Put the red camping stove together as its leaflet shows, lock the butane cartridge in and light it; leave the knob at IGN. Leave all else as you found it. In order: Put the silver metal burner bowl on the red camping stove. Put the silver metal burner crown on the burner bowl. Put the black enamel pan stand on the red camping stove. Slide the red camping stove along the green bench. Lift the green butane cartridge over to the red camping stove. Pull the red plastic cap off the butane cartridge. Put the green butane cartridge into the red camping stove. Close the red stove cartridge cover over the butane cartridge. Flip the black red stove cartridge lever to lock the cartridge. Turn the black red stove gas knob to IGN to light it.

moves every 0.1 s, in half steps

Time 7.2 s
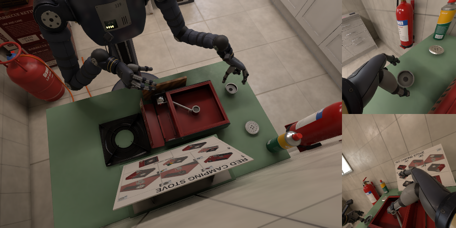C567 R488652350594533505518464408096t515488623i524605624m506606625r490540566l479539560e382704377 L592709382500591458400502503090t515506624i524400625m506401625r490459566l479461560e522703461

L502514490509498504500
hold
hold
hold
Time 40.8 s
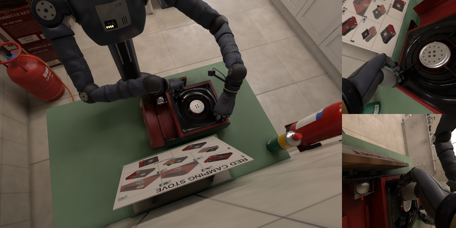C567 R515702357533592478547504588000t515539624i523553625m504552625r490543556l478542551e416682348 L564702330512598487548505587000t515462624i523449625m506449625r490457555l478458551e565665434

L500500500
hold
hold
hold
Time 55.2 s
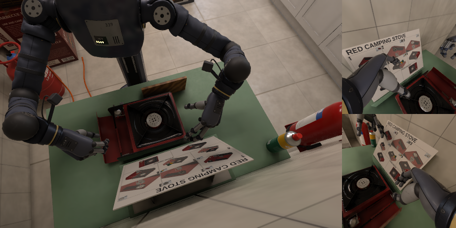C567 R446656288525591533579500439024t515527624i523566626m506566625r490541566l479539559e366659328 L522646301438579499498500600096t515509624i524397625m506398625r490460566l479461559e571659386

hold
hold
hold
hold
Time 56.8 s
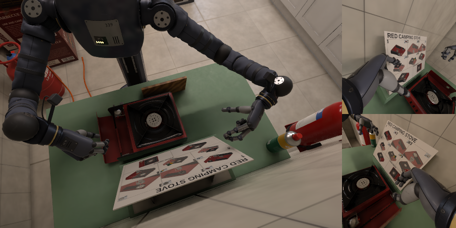C567 R447656288525591533579500439024t515527624i523566626m506566625r490541566l479539559e366659328 L561660306415552497502509600093t515508624i523401626m506399626r490460566l479461559e567670393

L592544530503486519500
L592544532503482517500
L589544533504476513500
L587544535504474511500
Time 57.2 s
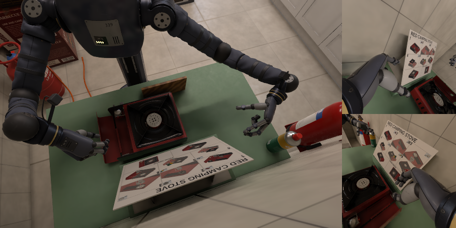C567 R447656288525591533579500439024t515527624i523566626m506566625r490541566l479539559e366659328 L581670313411542484486507599093t515508624i523401626m506399626r490460566l479461559e567671397

L585542537504470511500
L581540536504468509500
L577540533505466507500
L574538530505466507500
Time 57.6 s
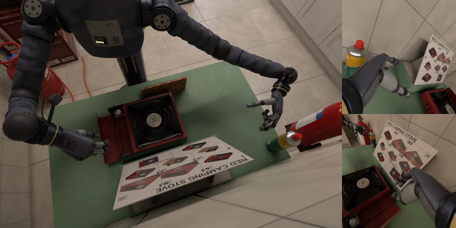C567 R447656288525591533579500439024t515527624i523566626m506566625r490541566l479539559e366659328 L598678320414536464462503592093t515508624i523401626m506399626r490460566l479461559e566672403

L568536527505464505500
L564532527504464503500
L563530524502464502500
L559530520502464502500
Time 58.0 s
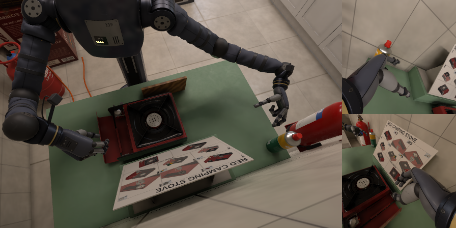C567 R447656288525591533579500439024t515527624i523566626m506566625r490541566l479539559e366659328 L613685325426534443439499579093t515508624i523401626m506399626r490460566l479461559e565674407

L558528517502464502500
L556526515502464500500e492510519
L553526510502464500500
L551524508500464500500
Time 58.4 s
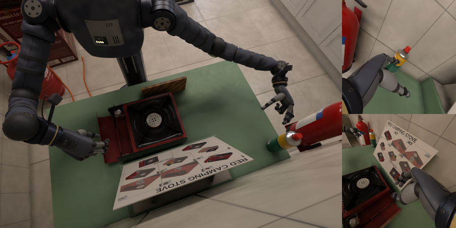C567 R447656288525591533579500439024t515527624i523566626m506566625r490541566l479539559e366659328 L626691327443534425420498560093t515508624i523401626m506399626r490460566l479461559e563677411

L550524504500464500500
L547524497500464498500
L543522488500464498500
L536520484498466498500
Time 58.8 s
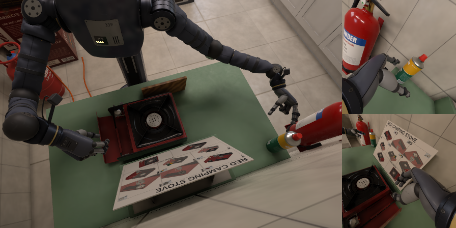C567 R447656288525591533579500439024t515527624i523566626m506566625r490541566l479539559e366659328 L637696325465535413407499537093t515508624i523401626m506399626r490460566l479461559e560681411

L528516481498470498500
L518514481498476498500
L511508484498484498500
L504506491500490500500
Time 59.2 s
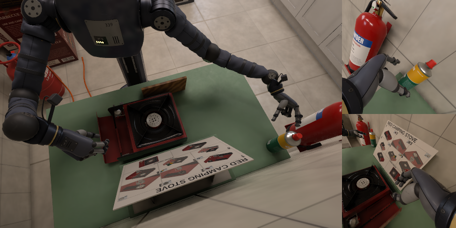C567 R447656288525591533579500439024t515527624i523566626m506566625r490541566l479539559e366659328 L641699322479534408403500523093t515508624i523401626m506399626r490460566l479461559e557684408

hold
hold
hold
L499502494t500495500i500500499m500504500
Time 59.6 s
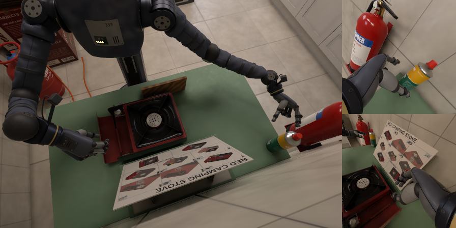C567 R447656288525591533579500439024t515527624i523566626m506566625r490541566l479539559e366659328 L641699322480534408402500521093t515508624i523401626m506399626r490460566l479461559e556684408

L497504485i500500499
L495508475500498500500t500496500i500499499m500504500
L492514466t500498500i500496498m500503500
L490518455
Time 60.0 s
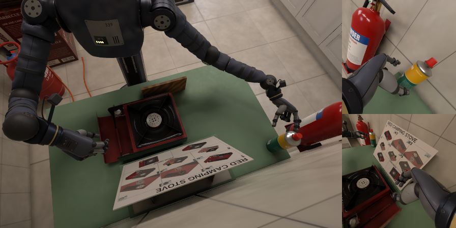C567 R447656288525591533579500439024t515527624i523566626m506566625r490541566l479539559e366659328 L640702315481534408402500520083t515502625i523405627m506404626r490460566l479461559e556685405

L488518447
L487518449500498500500t500492501m500503500
L489516453t500499500i501494498m500500499
L491514462t500501500i501496498m500499500
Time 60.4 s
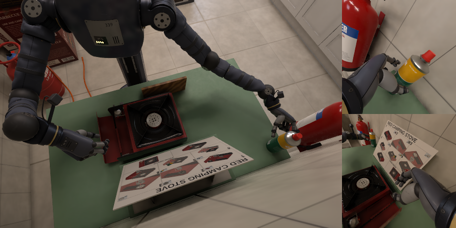C567 R447656288525591533579500439024t515527624i523566626m506566625r490541566l479539559e366659328 L638705304482534408402500519079t515499625i523404627m506406625r490460566l479461559e555685396

L493510472i501496498
L497506483i500497498
L498504491i500496498
L499502496i500496498
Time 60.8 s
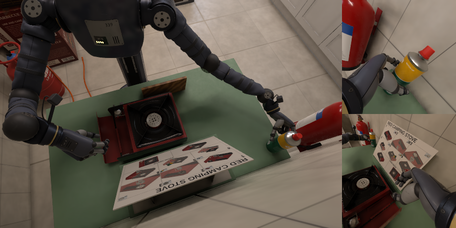C567 R447656288525591533579500439024t515527624i523566626m506566625r490541566l479539559e366659328 L637707301482534408402500519082t515501625i523405627m506404625r490460566l479461559e555684392

Lt500496501i500494499m500503500
Lt500483501i501500500m500509500r500499498l500500498
Lt500499499i501496498m500503499r500499500l501500500
Lt500496499i500506499m500508500r500500501l500500501
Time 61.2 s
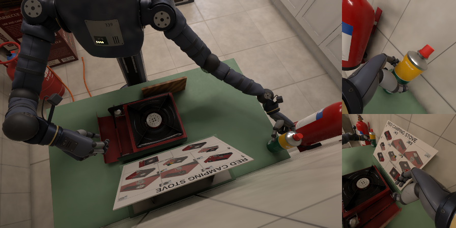C567 R447656288525591533579500439024t515527624i523566626m506566625r490541566l479539559e366659328 L637707301482534408402500519073t515494625i524403626m506410625r490459565l479461559e555684392

Lt500510499i500507499m500512500l500500501
Li500509499
Li500510500m500498500
Li500511500
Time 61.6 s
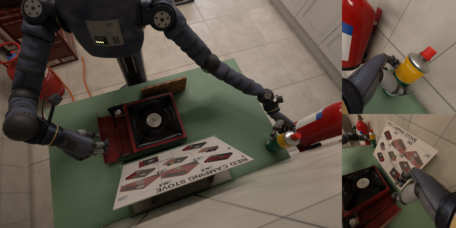C567 R447656288525591533579500439024t515527624i523566626m506566625r490541566l479539559e366659328 L637707301482534408402500519071t515502625i524415626m506417626r490460566l479461560e555684392

Lt500494500i500502500m500504499
Lt501477500i499506499m500516497r500500497l500500498
Lt502460496i499514498m499524494l501500497
Lt503454492i499519497m499524493r500500497
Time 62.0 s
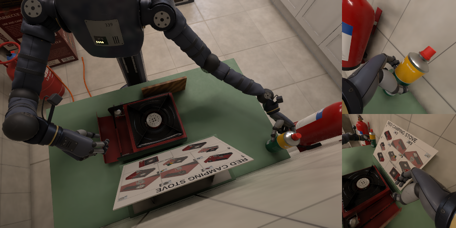C567 R447656288525591533579500439024t515527624i523566626m506566625r490541566l479539559e366659328 L637707301482534408402500519060t515495625i523420625m506421625r490460564l479461557e555684392

Lr500500497l501499497
Lt503453490i498519497m500526492r500500497
Lr500500497l500500498
Lr500500497l500500498
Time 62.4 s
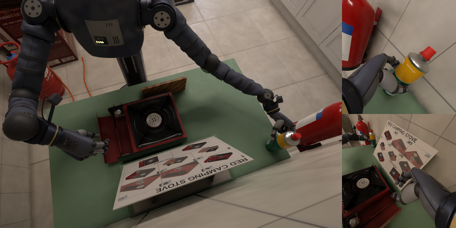C567 R447656288525591533579500439024t515527624i523566626m506566625r490541566l479539559e366659328 L637707301482534408402500519059t515495625i523421625m507421625r491460560l479460554e555684392

hold
L500498500r500499497l500499498
L500492500
L500484500502502500500
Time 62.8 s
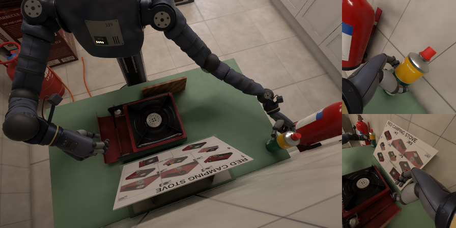C567 R447656288525591533579500439024t515527624i523566626m506566625r490541566l479539559e366659328 L637707301482534408402500519059t515495625i523420625m507421625r491459557l479459552e555684392

L496470501504508501500r499499499l500499499
L492458500504514501500
L485450501508520502500
L480446500512528502500r500498499
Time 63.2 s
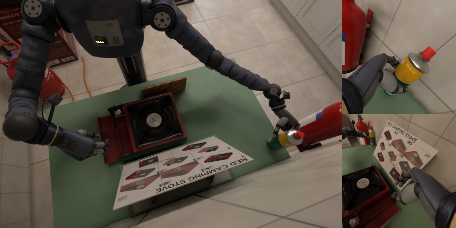C567 R447656288525591533579500439024t515527624i523566626m506566625r490541566l479539559e366659328 L634698301470539413405497531059t514495625i523420625m507421625r490458556l478458551e559681395

L471448501512532502500e535460517
L463450501511534504500e532462512
L457452502513534505500
L453452499511534504500
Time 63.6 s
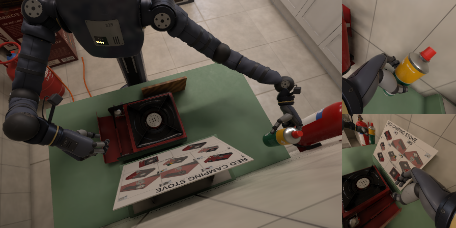C567 R447656288525591533579500439024t515527624i523566626m506566625r490541566l479539559e366660328 L626688301449546427416491553059t514495625i523420625m507421625r490457556l478458551e565673398

L447452500511536504500
L443454499511536504500
L439456499509536504500
L435456500509536504500
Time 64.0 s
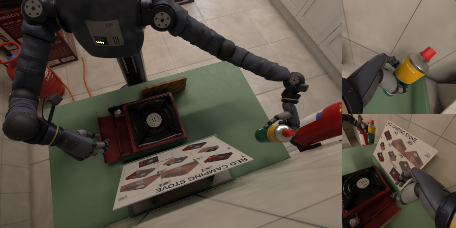C567 R447656288525591533579500439024t515527624i523566626m506566625r490541566l479539559e366660328 L612679302431549447433483572059t514495625i523420625m507421625r490457556l478458551e569666397

L429454499507536503500
L425456498507536503500t505454489m498527491
L419456497506536503500
L413456498506536503500
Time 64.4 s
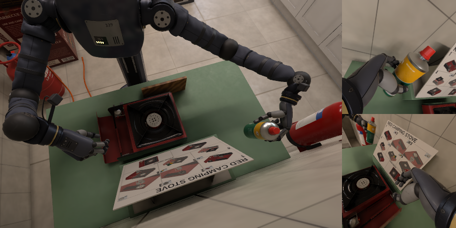C567 R447656288525591533579500439024t515527624i523566626m506566625r490541566l479539559e366660328 L595670302418550470455477586059t516495625i522420625m505421625r490457556l478458551e571663394

L407458498503534505500
L405458498501532504500e499496494
L401460497502530502500
L398460499500528502500
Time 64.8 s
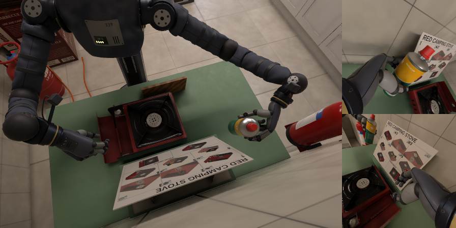C567 R447656288525591533579500439024t515527624i523566626m506566625r490541566l479539559e366659328 L574662302413549491476475594059t516495625i522420625m505421625r490457556l478458551e571662393

L396464498496524501500t502454490i500520496m500526491
L399466497494522499500
L396468498494518499500
L396468500492516498500
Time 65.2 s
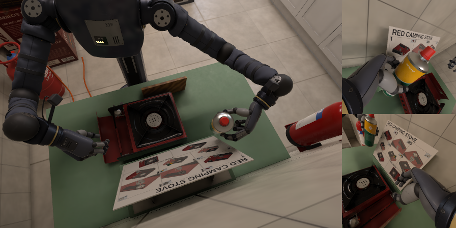C567 R447656288525591533579500439024t515527624i523566626m506566625r490541566l479539559e366659328 L551655302413550503491479597059t515495625i523420625m506421625r490457556l478458551e569665391

L394472500491512496500
L394474498489510496500
L394476500489508494500
L396478500487504493500
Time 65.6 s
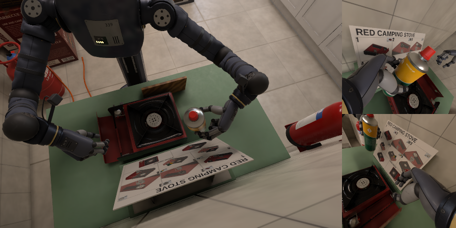C567 R447656288525591533579500439024t515527624i523566626m506566625r490541566l479539559e366659328 L528650302416555505497487599059t515495625i523420625m506421625r490457556l478458551e566669389

L394480500483502491500
L394482502484500489500
L394482502482496486500
L394486502482492486500
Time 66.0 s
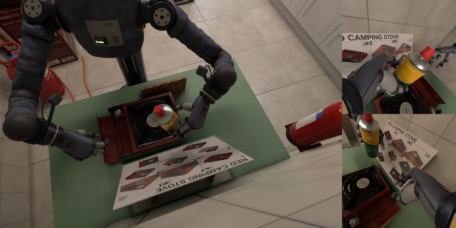C567 R447656288525591533579500439024t515527624i523566626m506566625r490541566l479539559e366659328 L505648301422563496495500600059t515495625i523420625m506421625r490457556l478458551e564671386

L404488502484492487500
L420492501486492487500
L445494500489492492500
L465496499493496495500
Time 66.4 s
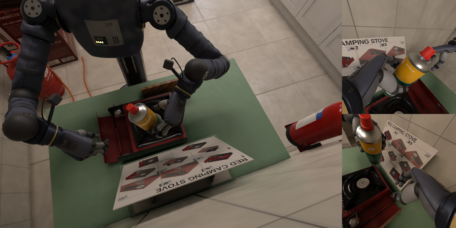C567 R446656288525591533579500439024t515527624i523566626m506566625r490541566l479539559e366659328 L490647301428568486490509599059t515495625i523420625m506421625r490457556l478458551e562671379

L485498501496498497500
hold
L500498502
hold
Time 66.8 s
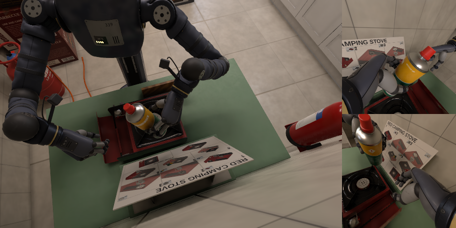C567 R447656288525591533579500439024t515527624i523566626m506566625r490541566l479539559e366659328 L489646301429568485489510599059t515495625i523420625m506421625r490457556l478458551e561671378

B499500499
B492500494
B480500484
B466501473
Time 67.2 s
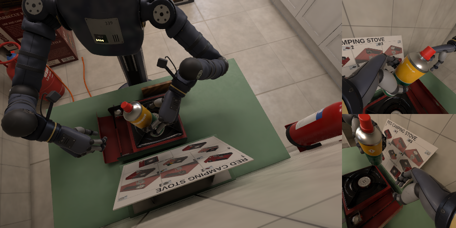C567 R443657292525591532578501437024t515527624i523566626m506566625r490541566l479539559e364659333 L486647304428568488493510599059t515495625i523420625m506421625r490457556l478458551e560671379

R494494511 B453502463
R494494511 L496492511 B445502457
R497496507 Lt502454490i499519497 B441502455
B441503454
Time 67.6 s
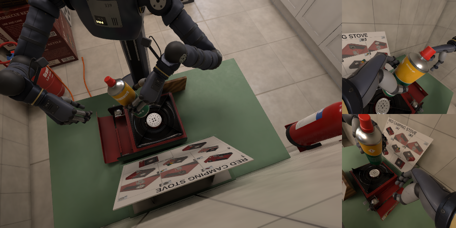C567 R426656319530591528569500427024t515527624i523566626m506566625r490541566l479539559e354659366 L470646325427568497506510599059t515495625i523420625m506421625r490457556l478458551e554671387

B444502457
B452502464
B463501473
B477501483
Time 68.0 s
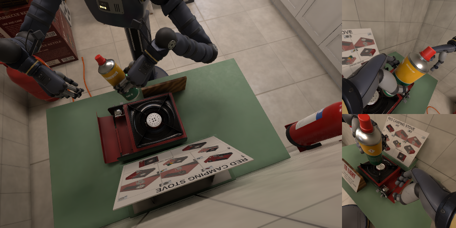C567 R415656341532591524561500421024t515527624i523566626m506566625r490541566l479539559e348659397 L460646342427568504516511598059t514495625i523420625m506421625r490457556l478458551e550671395

R503504493 L502502492 B491500494
hold
L502502492
hold
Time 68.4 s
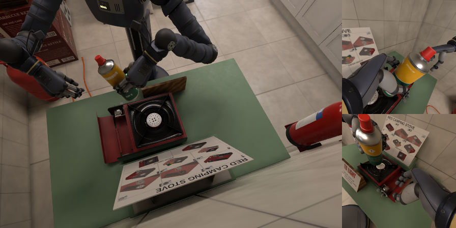C567 R416657340532591525560500420024t515527624i523566626m506566625r490541566l479539559e348659401 L460647341427568505516510598059t514495625i523420625m506421625r490457556l478458551e550671397

R499496506
hold
hold
hold
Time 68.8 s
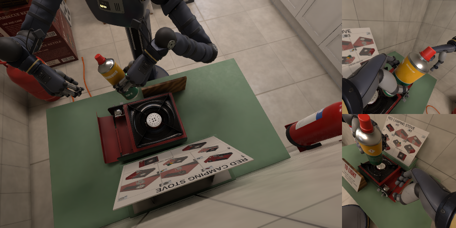C567 R415656341532591525561500420024t515527624i523566626m506566625r490541566l479539559e348659400 L460646342427568505516510598059t514495625i523420625m506421625r490457556l478458551e550671397

hold
hold
L494504499502498502500
R500498500t500495500i500505500m500505501 L489514494503494505500
